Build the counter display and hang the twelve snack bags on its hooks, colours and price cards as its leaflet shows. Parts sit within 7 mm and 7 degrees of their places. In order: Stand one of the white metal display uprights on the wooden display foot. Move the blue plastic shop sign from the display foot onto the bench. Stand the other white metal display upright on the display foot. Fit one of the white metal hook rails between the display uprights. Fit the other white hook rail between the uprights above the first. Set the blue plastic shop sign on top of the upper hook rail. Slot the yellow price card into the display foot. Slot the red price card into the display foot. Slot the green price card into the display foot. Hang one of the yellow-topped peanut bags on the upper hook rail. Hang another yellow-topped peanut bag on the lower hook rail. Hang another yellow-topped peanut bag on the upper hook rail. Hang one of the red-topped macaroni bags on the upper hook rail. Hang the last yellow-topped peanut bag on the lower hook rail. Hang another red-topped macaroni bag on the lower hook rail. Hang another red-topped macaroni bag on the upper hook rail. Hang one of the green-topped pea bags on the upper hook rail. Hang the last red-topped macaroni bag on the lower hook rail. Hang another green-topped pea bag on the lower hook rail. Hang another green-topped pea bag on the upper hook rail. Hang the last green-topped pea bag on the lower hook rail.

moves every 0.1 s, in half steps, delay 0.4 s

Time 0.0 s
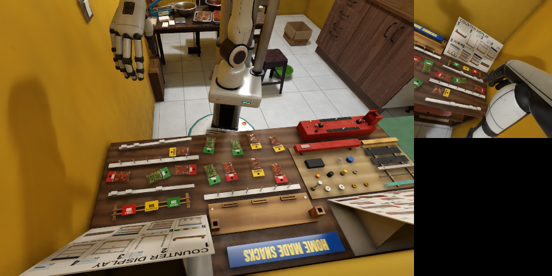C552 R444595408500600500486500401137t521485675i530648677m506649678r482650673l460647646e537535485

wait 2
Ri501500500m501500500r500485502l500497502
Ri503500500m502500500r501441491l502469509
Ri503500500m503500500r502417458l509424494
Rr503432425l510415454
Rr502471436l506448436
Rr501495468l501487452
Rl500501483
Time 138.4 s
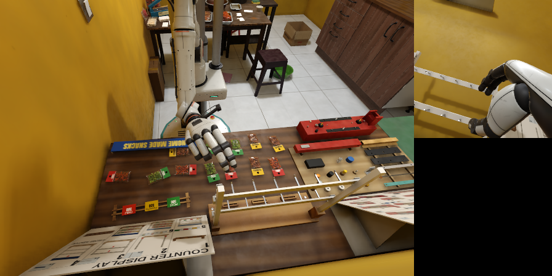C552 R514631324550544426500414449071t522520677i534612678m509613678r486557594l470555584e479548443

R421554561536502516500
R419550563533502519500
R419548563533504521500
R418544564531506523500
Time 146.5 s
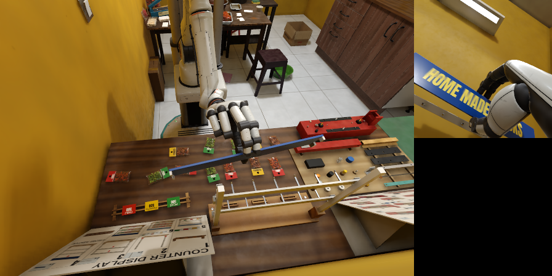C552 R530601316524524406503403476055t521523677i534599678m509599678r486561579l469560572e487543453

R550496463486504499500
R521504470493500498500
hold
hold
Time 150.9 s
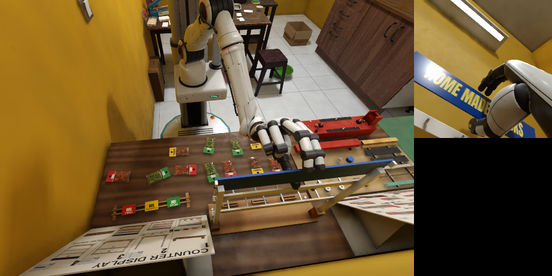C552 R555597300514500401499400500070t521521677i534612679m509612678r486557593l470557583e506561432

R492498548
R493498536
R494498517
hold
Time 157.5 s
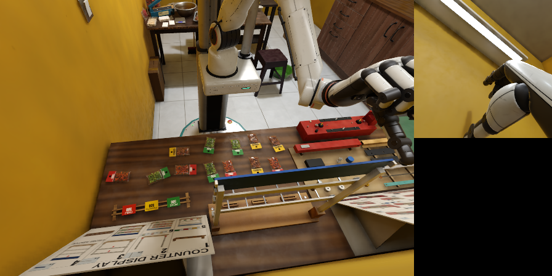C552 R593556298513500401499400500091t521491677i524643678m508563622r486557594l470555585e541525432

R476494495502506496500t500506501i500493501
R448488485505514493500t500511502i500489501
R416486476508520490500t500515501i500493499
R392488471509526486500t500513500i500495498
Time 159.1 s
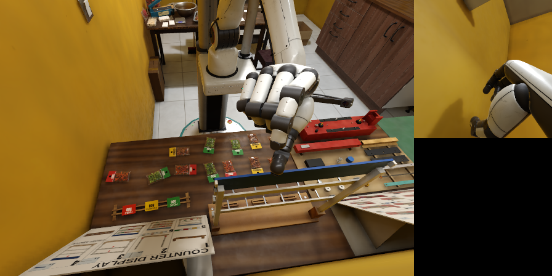C552 R527558286463525410468406487040t522524673i522607668m508562606r486557594l470555585e531521435

R387548527521530478500t499506496i500497499r500500499
R391554529522528477500t499499500i500500499r499500500
R397562532524528476500t500499499i500501500r499500500
R402568532525526474500t500499497r500500501
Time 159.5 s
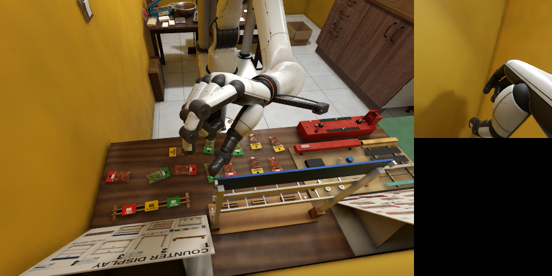C552 R497567289448544427451415484039t522524671i522606667m508562605r486557594l470555585e526520435

R409578531528522472500t500500497r501500500
R416588530527520470500t500501498
R428598528526518469500
R435606524527516467500
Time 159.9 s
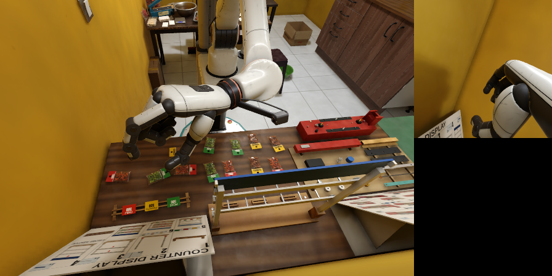C552 R475579295444562445435426482037t522525668i522606666m508562605r485557594l470555585e522521433

R447612519526512469500
R458616514521508470500
R470618508517506471500
R477620507515504472500
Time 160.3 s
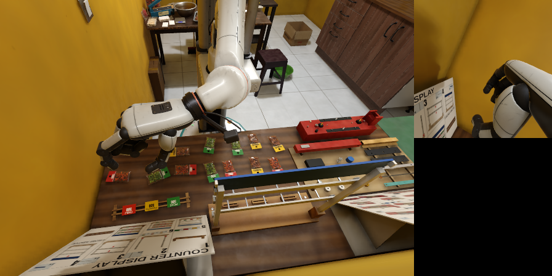C552 R456603302456585470416450480036t522527665i522607666m508562605r486557594l470555585e516523428

R486624505513504475500
R490624504510504478500
R497624506509502481500
R501624507509502483500
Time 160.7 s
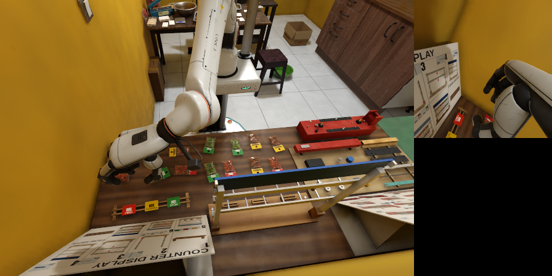C552 R449627305474595485407471479036t522527665i522607666m508562605r486557594l470555585e509531419

R504610507505502487500
R503586506502502493500
R503550506500500497500
R503518503
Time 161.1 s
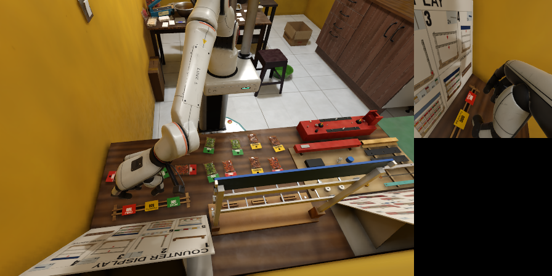C552 R447659306492600497402492480036t522527665i522607666m508562605r486557594l470555585e503543408

hold
hold
hold
hold
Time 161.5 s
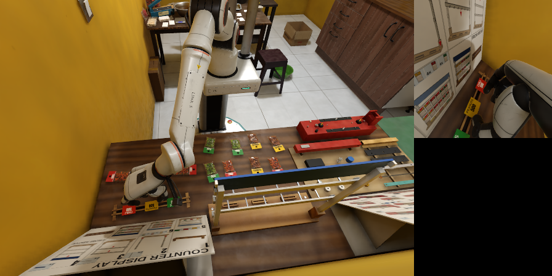C552 R448675307498600500402498481036t522527665i522607666m508562605r486557594l470555585e500553402

hold
R503498500
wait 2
R501514501
R501530501
R501534501
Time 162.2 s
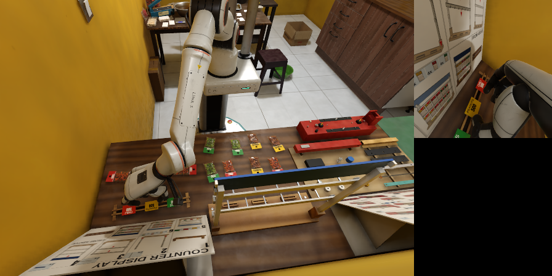C552 R448675307497600499402497481036t522527665i522607666m508562605r486557594l470555585e500553402

R501528501
R500520503
R500514503
R500504500
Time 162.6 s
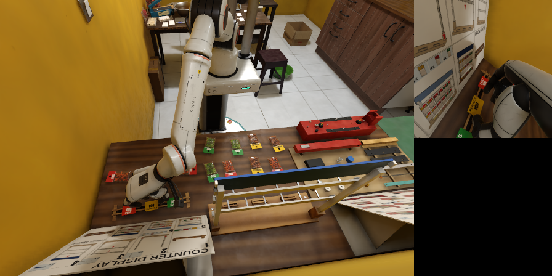C552 R448680307498600499402498481036t522527665i522607666m508562605r486557594l470555585e500555400

hold
hold
Rt501499500
R500504503t501502496i500497495
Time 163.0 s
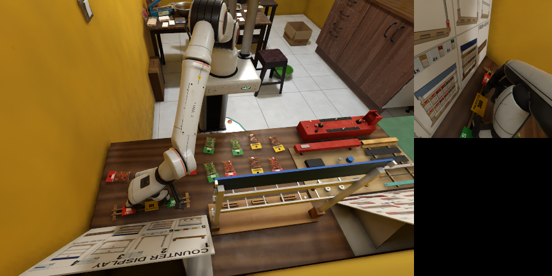C552 R448683306498600499402498480036t521527665i522607666m508562605r486557594l470555585e500558399

R500508503t502504491i501495491
R500510503t502505491i502496491
R500508500t501504495i501496496
R501506501t501503498i501496499
R500504503t501503500i501495500
R500502503i501495500
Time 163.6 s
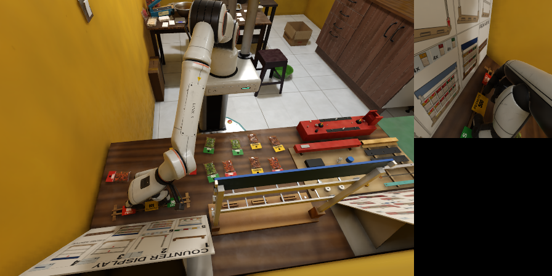C552 R448685307498600499402498481032t522529660i522603661m508562605r486557594l470555585e500558399

Rt500498502i500499500
Rt499500501i500498499m500500498r499500498l500500498
Rm501500496r499500496l500500497
R501500501t500503499i500496499m501500495r500500496l501500496
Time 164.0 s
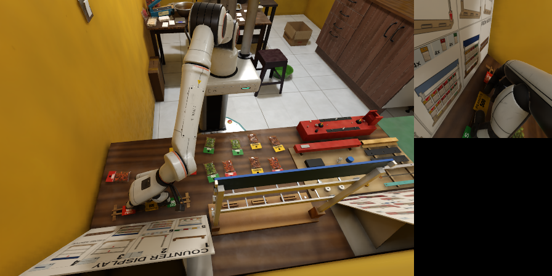C552 R448686306497600499402497481025t523534655i524598656m508562605r486557594l470555585e500559398

R501496501m500500496r500500496l501501497
R501488501m500500496r500501497l501501497
R501476501r500501497l500501498
R504468504
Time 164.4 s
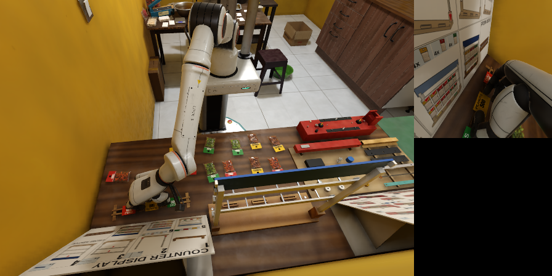C552 R448686306498600499402497481025t523533655i524597656m509562603r486557592l470555583e499559398

R518466516501498501500
R534466529503494503500
R557476542504492504500
R575490553506490503500
